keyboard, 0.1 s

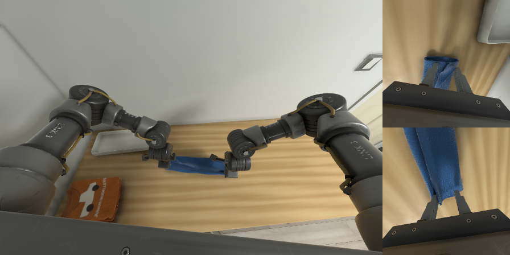R 179 666 295, 3 95 31, 8 -31 95, 40. L -116 666 337, 2 95 31, 8 -31 95, 40. Base. Head 5 50. Camera 707, 0 77 64, 100 0 0

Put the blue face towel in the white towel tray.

R> s1 k2 L> k1
